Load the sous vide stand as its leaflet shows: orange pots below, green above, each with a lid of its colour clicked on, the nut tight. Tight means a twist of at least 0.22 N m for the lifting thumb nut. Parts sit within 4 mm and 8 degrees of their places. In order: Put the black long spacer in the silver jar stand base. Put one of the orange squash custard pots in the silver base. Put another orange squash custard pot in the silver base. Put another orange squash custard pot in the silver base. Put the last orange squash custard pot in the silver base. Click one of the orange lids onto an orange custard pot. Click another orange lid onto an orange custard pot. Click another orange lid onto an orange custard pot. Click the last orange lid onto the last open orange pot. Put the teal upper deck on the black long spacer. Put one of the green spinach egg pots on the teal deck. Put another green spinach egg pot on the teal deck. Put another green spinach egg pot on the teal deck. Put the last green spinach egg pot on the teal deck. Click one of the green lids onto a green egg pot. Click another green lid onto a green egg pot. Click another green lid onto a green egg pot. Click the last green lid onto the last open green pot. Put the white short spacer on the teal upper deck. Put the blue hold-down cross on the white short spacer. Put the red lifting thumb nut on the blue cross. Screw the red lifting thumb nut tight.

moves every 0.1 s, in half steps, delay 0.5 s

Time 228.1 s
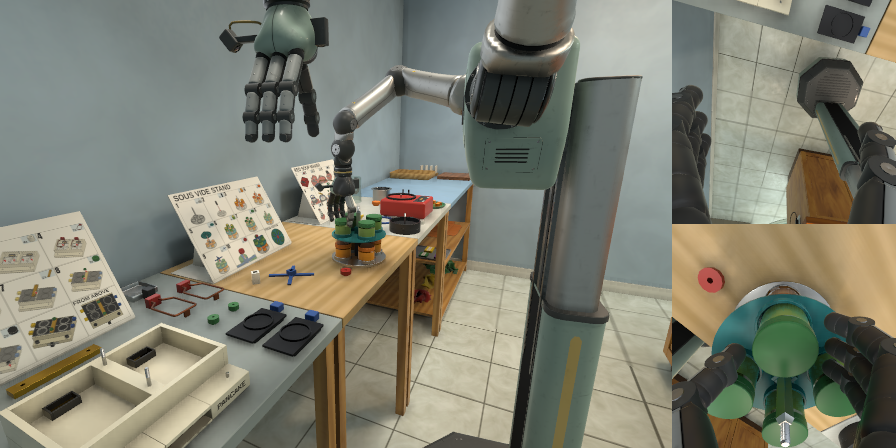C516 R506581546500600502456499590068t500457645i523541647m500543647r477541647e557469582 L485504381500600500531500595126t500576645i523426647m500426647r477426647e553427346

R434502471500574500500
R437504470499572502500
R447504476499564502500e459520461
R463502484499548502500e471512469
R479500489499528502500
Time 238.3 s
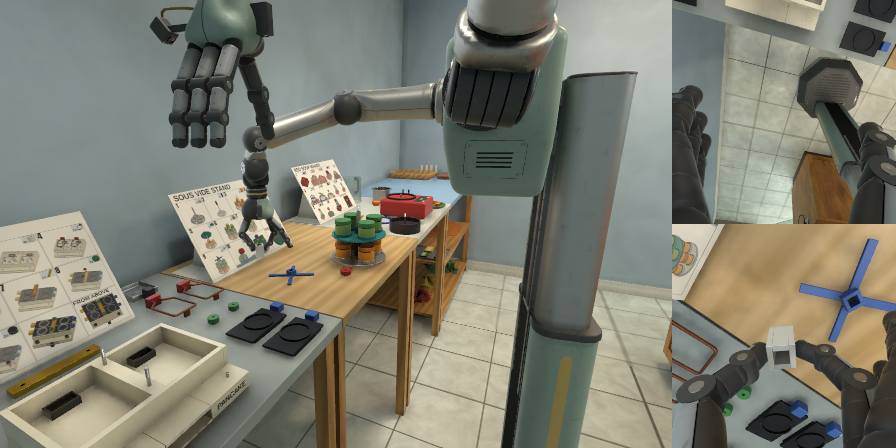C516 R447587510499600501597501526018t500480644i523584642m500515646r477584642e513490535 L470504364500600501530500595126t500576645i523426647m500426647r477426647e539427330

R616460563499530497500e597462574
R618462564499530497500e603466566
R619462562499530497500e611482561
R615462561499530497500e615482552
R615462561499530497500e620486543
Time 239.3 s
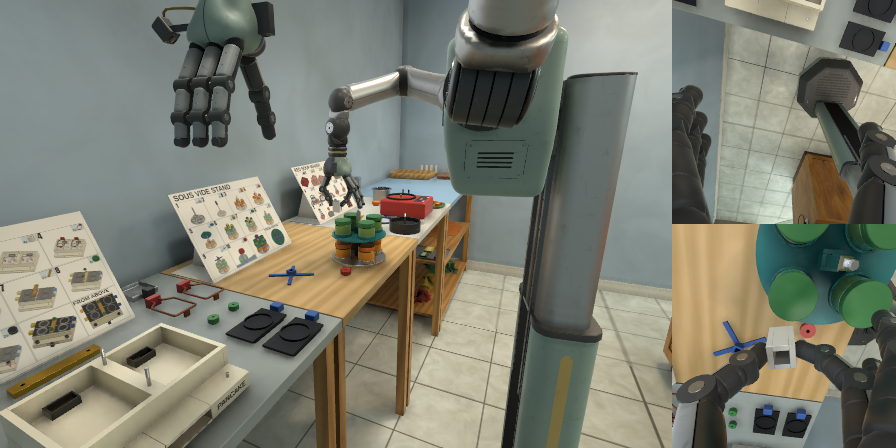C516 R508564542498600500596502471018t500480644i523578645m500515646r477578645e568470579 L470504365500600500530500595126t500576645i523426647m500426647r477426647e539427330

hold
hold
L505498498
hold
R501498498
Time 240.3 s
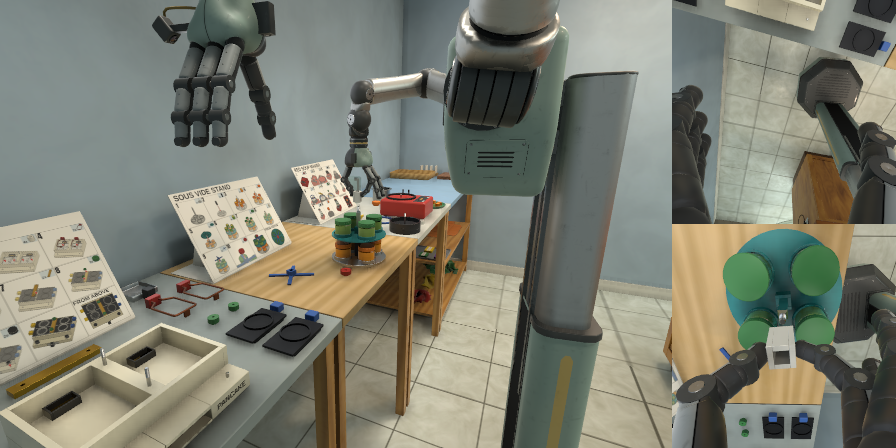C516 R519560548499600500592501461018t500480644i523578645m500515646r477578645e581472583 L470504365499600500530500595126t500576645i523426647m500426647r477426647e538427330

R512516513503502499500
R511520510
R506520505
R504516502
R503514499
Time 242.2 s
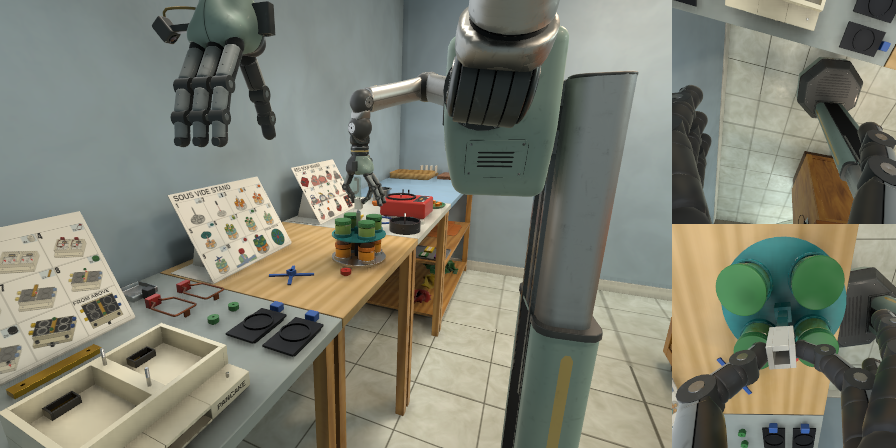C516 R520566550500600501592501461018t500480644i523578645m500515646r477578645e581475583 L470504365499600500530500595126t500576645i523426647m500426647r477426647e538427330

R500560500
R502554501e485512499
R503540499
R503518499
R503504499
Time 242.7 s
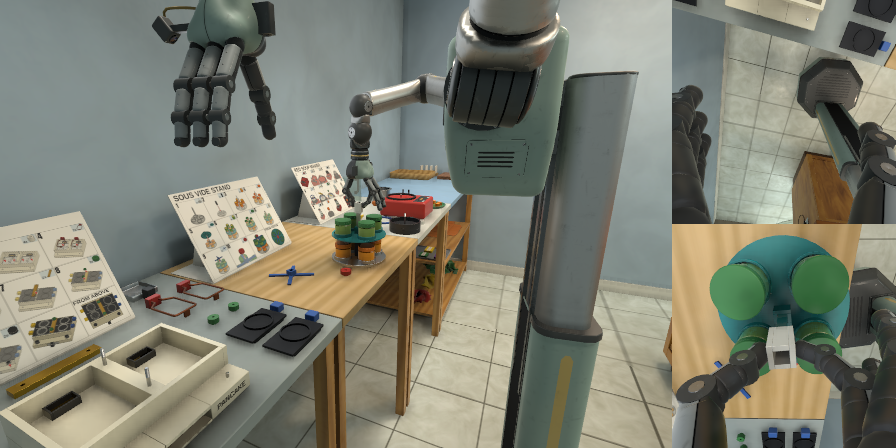C516 R520573550500600501592501461018t500480644i523578645m500515646r477578645e580477583 L470504365499600500530500595126t500576645i523426647m500426647r477426647e538427330

hold
hold
Rt500509497m500487495
Rt500503499m500495498
Rt500499500m500501500
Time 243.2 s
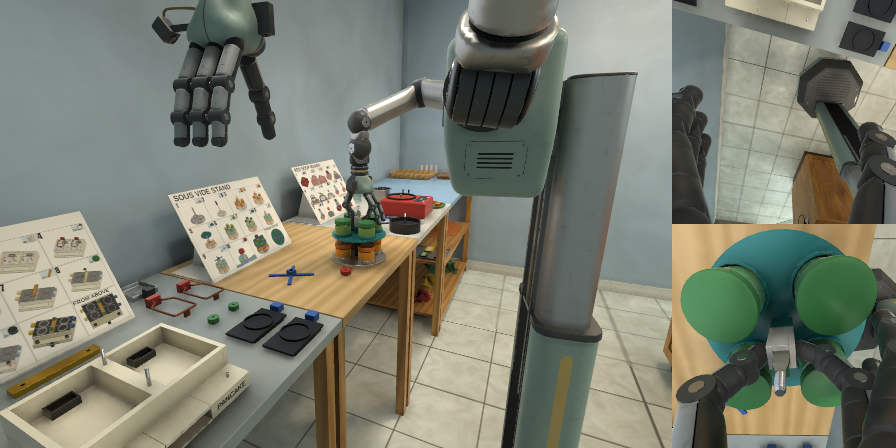C516 R520582550500600501592501461018t500480644i523578645m500515646r477578645e577480583 L470504365499600500530500595126t500576645i523426647m500426647r477426647e539427330

hold
Rt500499500
Rt500499500m500501500
Rt500497500m500503500
Rt500492500i500508496m500509500r500508496
Rt500492500i500514492m500509500r500514492
Rt500495500i500515491r500514492
Rt500499500i500513491m500503500r500513491
Ri500512491r500511492
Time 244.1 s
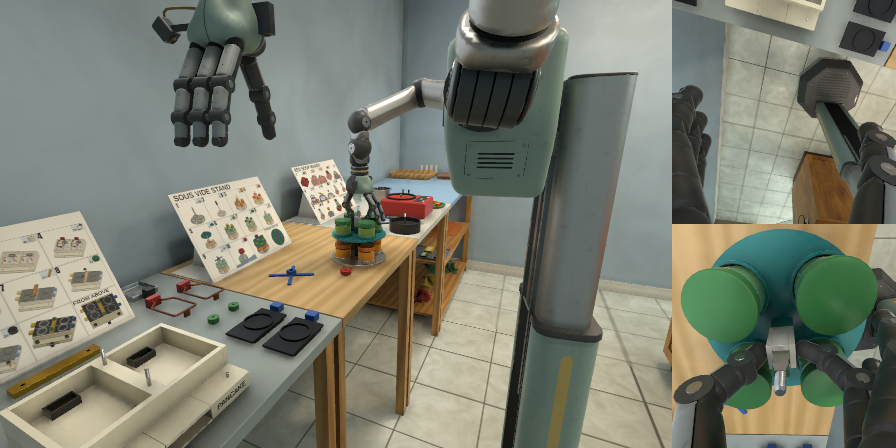C516 R520582550500600501592501461023t500477644i523578645m500518647r477578645e577480583 L470504365499600500530500595126t500576645i523426647m500426647r477426647e539427330

R503496499i500509493r500510493
R503476499i500506495
R499454497
R489432490500502500500r500501499
R474426480500506500500i500501499
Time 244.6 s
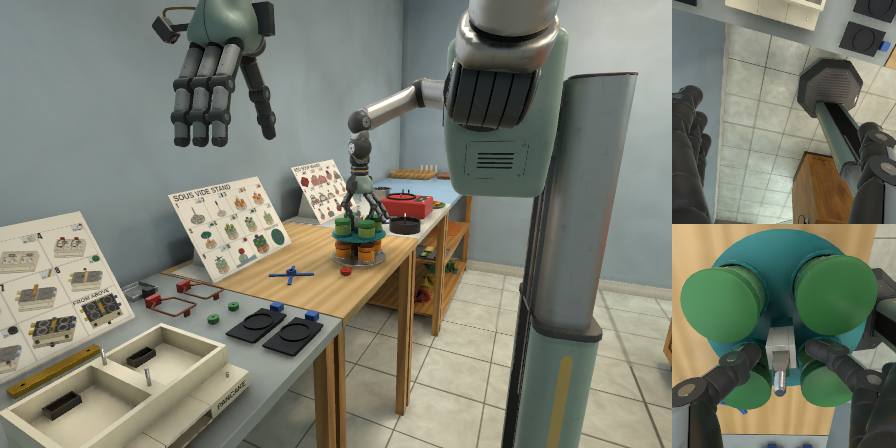C516 R520582550500600501592501461038t500471645i523596634m500526647r477596635e577480583 L470504365499600500530500595126t500576645i523426647m500426647r477426647e539427330

R443464462499512497500
R413512447499516497500e385476466
R401540439500518500500e374492456
R403548439499518502500e387510454
R407550439499518502500e392522447
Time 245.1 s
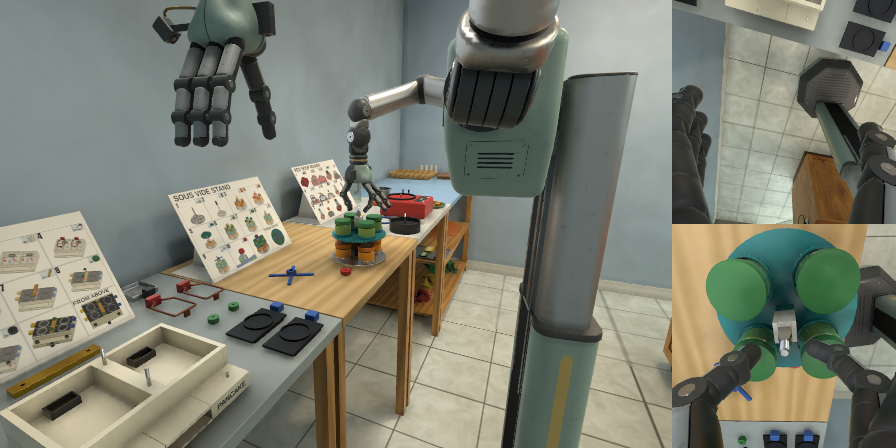C516 R517569549499600501591501459037t500471645i523602629m500526647r477601631e577475582 L470504365499600500530500595126t500576645i523426647m500426647r477426647e539427330

R410548443499518502500e399528442
R410550443499518502500e405534436
R410552443499518502500e410542430
R414558448498516504500e424546432
R426564456498514504500e434546431
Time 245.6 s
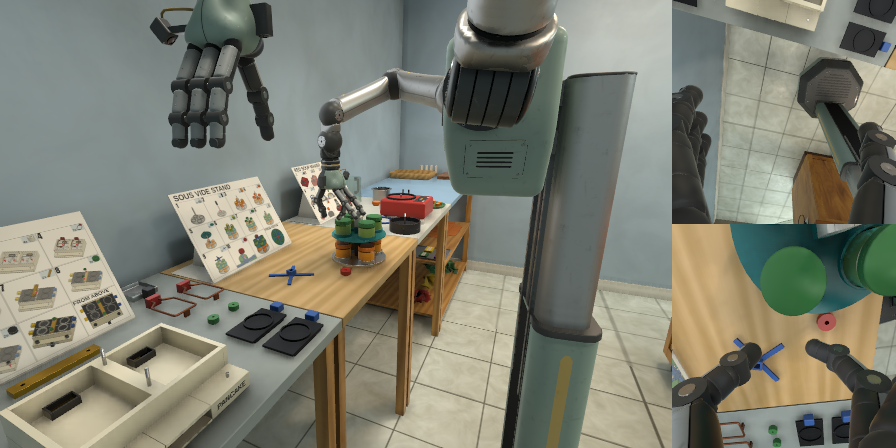C516 R492578533501600501583500444037t500471645i523602629m500526647r477601631e546474570 L469504365500600500530500595126t500576645i523426647m500426647r477426647e538427330

R452558471499510502500e456542451
R476546486e474536467
R493526496501502503500e488524487
hold
hold
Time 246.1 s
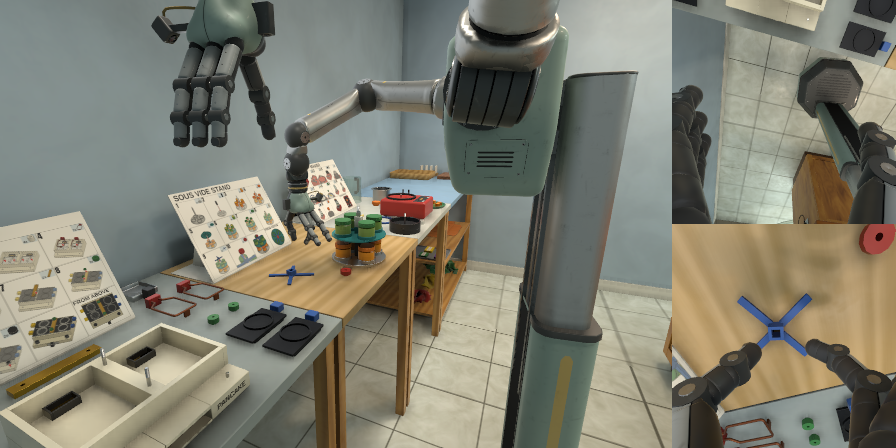C516 R468594519501600500573500432037t500471645i523602629m500526647r477601631e523485552 L470504364499600500530500595126t500576645i523426647m500426647r477426647e539427330

hold
R501520503
R500542504
R500556504
R502558505
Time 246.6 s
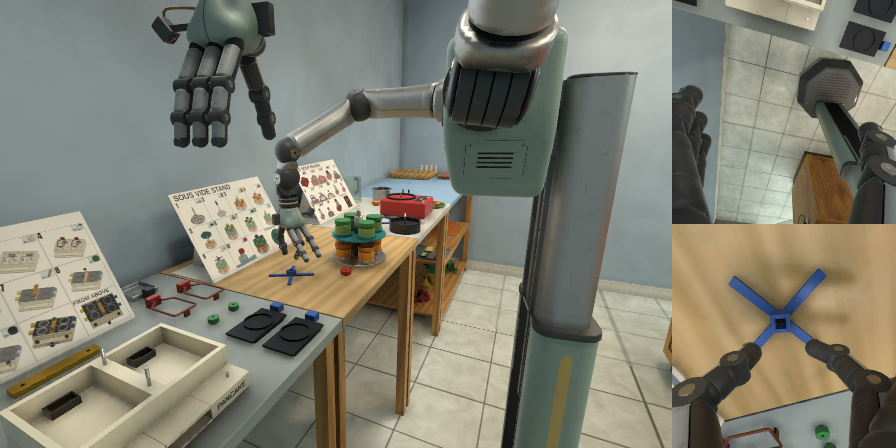C516 R464600517500600500572500430037t500471645i523602629m500526647r477601631e520490548 L470504365499600500530500595126t500576645i523426647m500426647r477426647e539427330

R503546504
R504528502
R502514501
hold
hold
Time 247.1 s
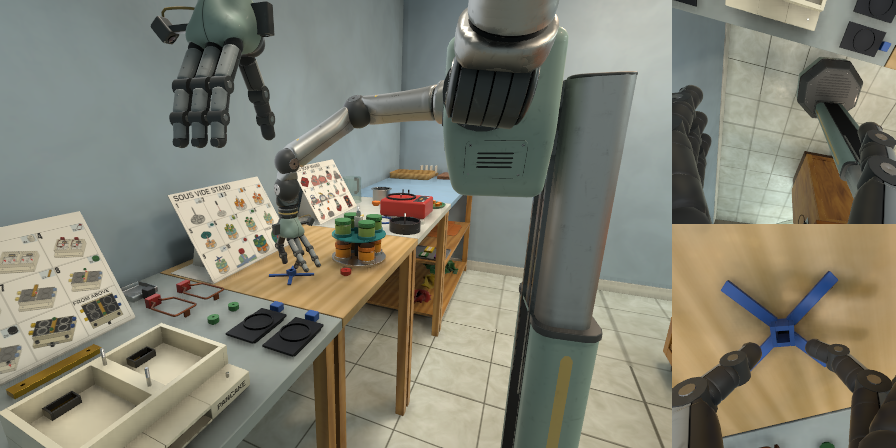C516 R464612517500600500572500430037t500471645i523602629m500526647r477601631e519498545 L470504364500600500530500595126t500576645i523426647m500426647r477426647e539427330

hold
hold
R504498502
hold
R504498502
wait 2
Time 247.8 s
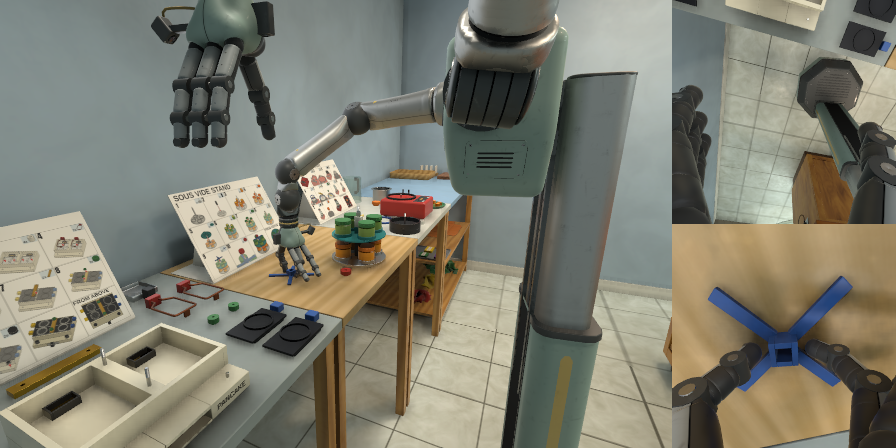C516 R464616517500600500572501430037t500471645i523602629m500526647r477601631e518500544 L470504364500600500530500595126t500576645i523426647m500426647r477426647e539427330

Rm500498500
Rt500504500m500495500
hold
Rm500495500
Rt500504500m500495500
Rt500504500m500495500
Rm500495500
Rt500504501m500495500
Rt500504501m500495500
Rt500501500m500496499
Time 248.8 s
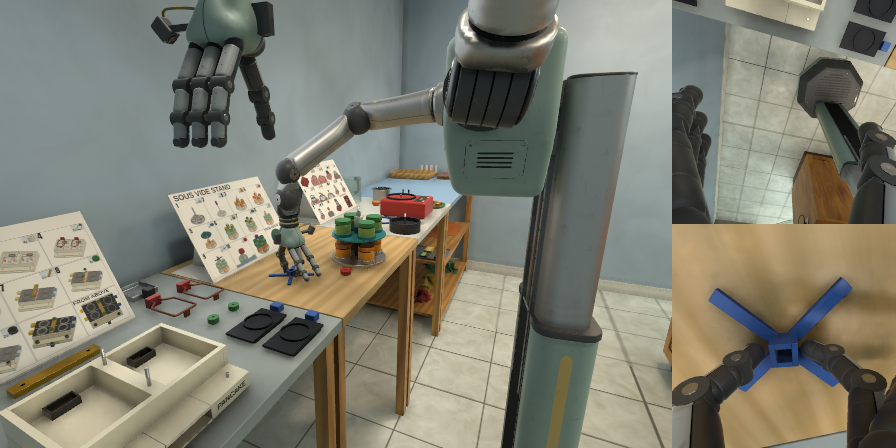C516 R464616517500600500572501430029t500475644i523602629m500521647r477601631e519500544 L470504364500600500530500595126t500576645i523426647m500426647r477426647e539427330

Rt500506497i500497503m500488495r500499501
Rt500512495i500494505m500480491r500496503
R504496502t500514494i500494505m500478489r500493506
R504474502t500515494i500494505m500478490r500493506
R505448503500498500500i500494505r500494505
R520422513500496500500t500514495i500493505r500494504
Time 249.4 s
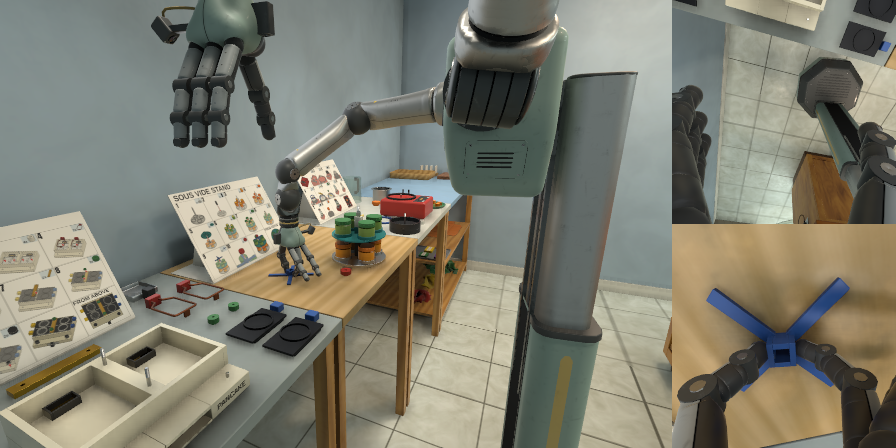C516 R464616517500600500572501430020t500478645i523602629m500516647r477601631e519500544 L470504364499600500530500595126t500576645i523426647m500426647r477426647e539427330

R540402523500492500500i500493505e534430549
R553390529500490500500i500493504r500497502e546424555
R558390532498490499500i500493504e552428551
R561390533498488499500e559430548
R565394535501488498500i500494503
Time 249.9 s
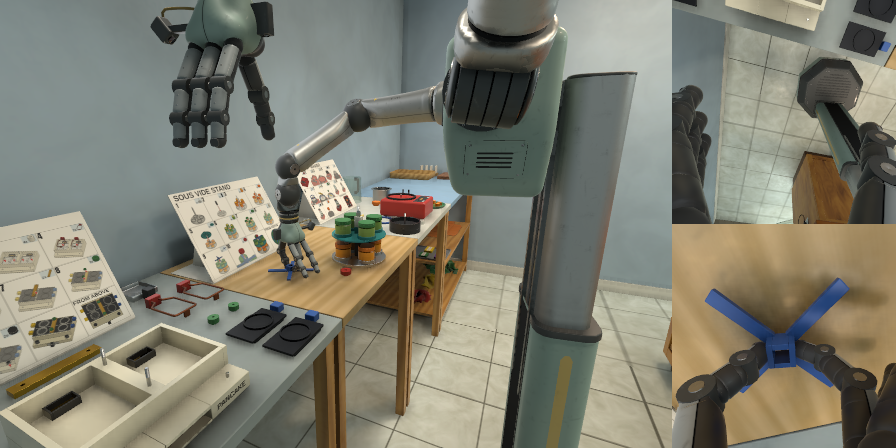C516 R465609518500600500572500431017t500480644i523594636m500515646r477593637e521494549 L470504364500600500530500595126t500576645i523426647m500426647r477426647e539427330

R571402541501486498500
R582416546501484498500i500495502
R594436552501482498500i500496502
R602456559501480498500
R606480561499480497500e607502545
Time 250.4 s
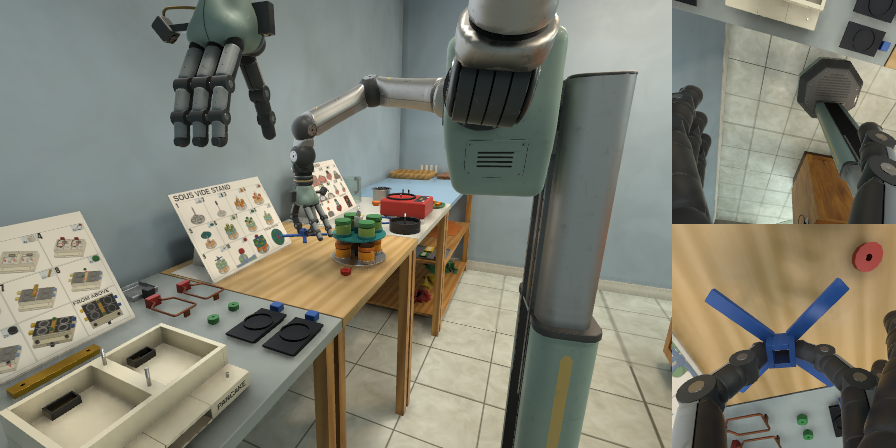C516 R479580526499600500579501438017t500479644i523585642m500515646r477586642e537474564 L470504365500600500530500595126t500576645i523426647m500426647r477426647e539427330

R599500557499482497500
R578510544501484498500
R554512530501488498500
R529508514
hold
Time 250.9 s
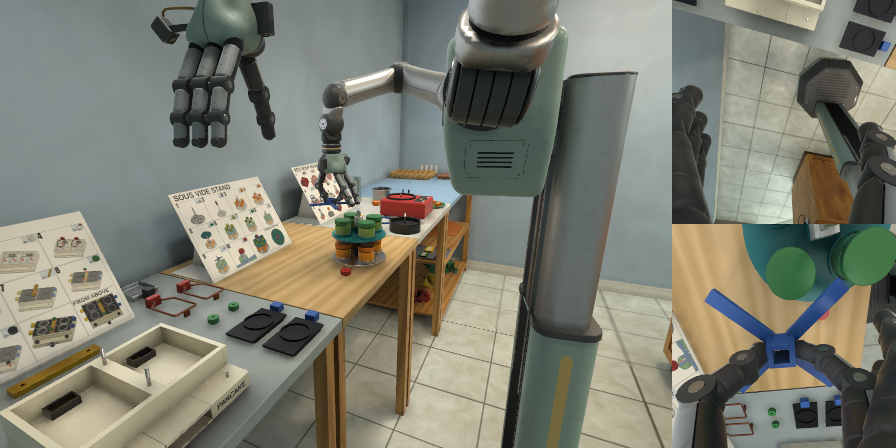C516 R503562539499600500588501452017t500479644i523579645m500515646r477587642e565468578 L470504365500600500530500595126t500576645i523426647m500426647r477426647e539427330

R503498499
hold
hold
R508508506
R514516512501502503500
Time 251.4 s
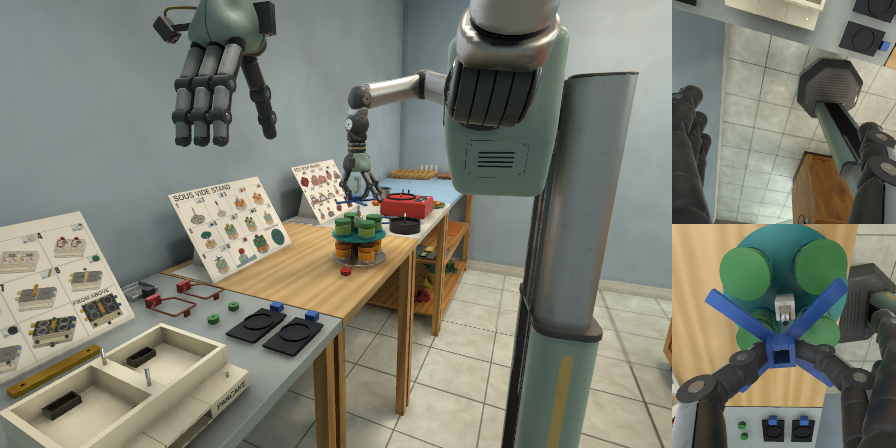C516 R518564548500600500592500462017t500479644i523578645m500515646r477587642e579473582 L470504365499600500530500595126t500576645i523426647m500426647r477426647e538427330

R512520511
R508520506
R505518503
R503516499
hold
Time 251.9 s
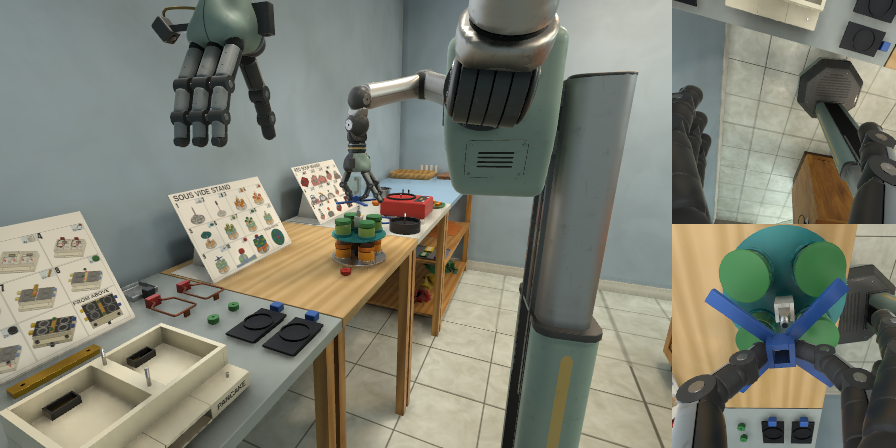C516 R519565549500600500592500461017t500479644i523578645m500515646r477587641e581475583 L470504365499600500530500595126t500576645i523426647m500426647r477426647e538427330

hold
R502498501
hold
R503502499
R501516498
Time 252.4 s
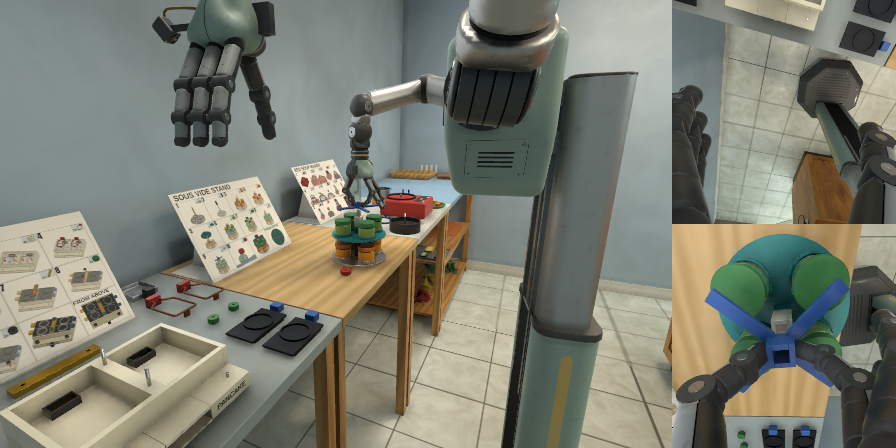C516 R520571550500600500592501461017t500479644i523578645m500515646r477587641e581477583 L470504365499600500530500595126t500576645i523426647m500426647r477426647e538427330

R501530498
R501530498
R503522499
R503512499
hold
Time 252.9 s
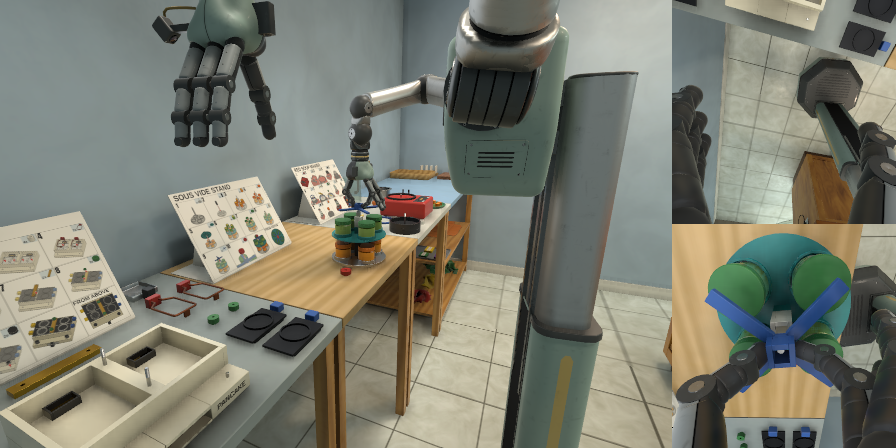C516 R520572550499600500592501461017t500479644i523578645m500515646r477587641e581477583 L470504365499600500530500595126t500576645i523426647m500426647r477426647e538427330

hold
hold
Rt500511496m500484494r500501499
Rt500504499m500494498r500501500
Rt500499500m500500501
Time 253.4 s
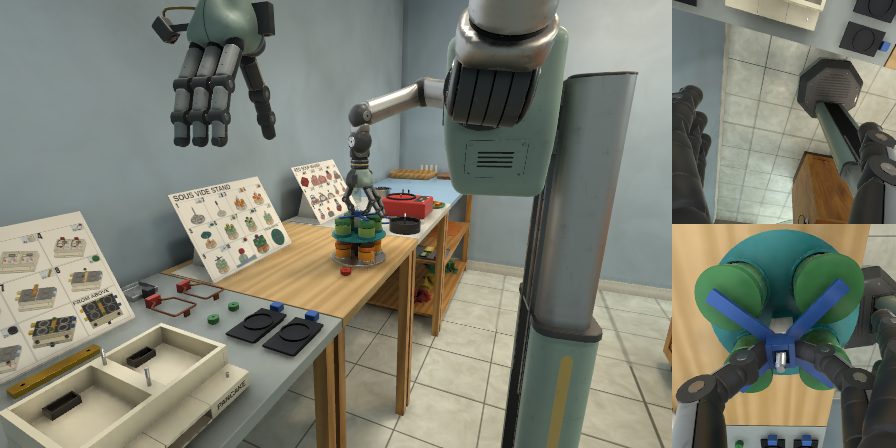C516 R520577550499600500592501461017t500479644i523578645m500514646r477587641e580479584 L470504365499600500530500595126t500576645i523426647m500426647r477426647e538427330

Rm500501500r500501499
Rt500499500
Rt500499500m500501499r500499501
Rt500497500m500502500r500498502
Rt500492500i500508496m500509500r500505497
Rt500488500i500514492m500514500r500509494
Rt500488500i500519488m500514500r500511492
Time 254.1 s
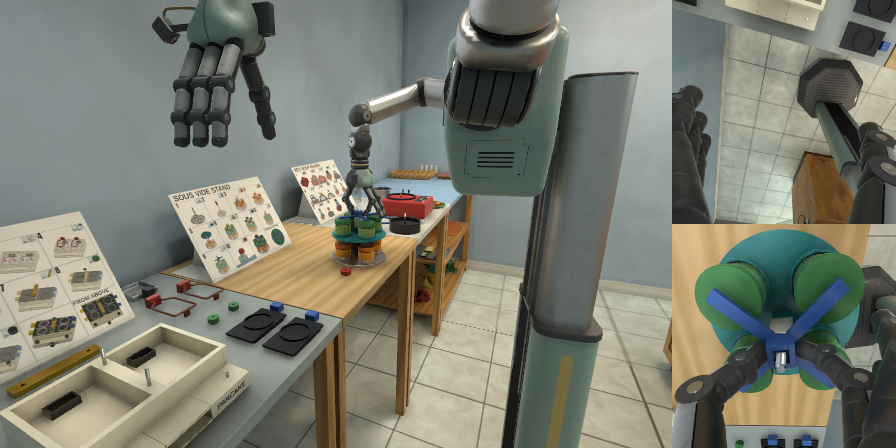C516 R520577550499600500592501461021t500478644i523578645m500516647r477586641e579479584 L470504365499600500530500595126t500576645i523426647m500426647r477426647e538427330

Rt500493500i500513491m500509500r500506495
Rt500497500i500511492r500504497
R502494501t500500501i500507494r500504496
R502472501i500505496e502482496
R500448496498504499500t500501500e505478498
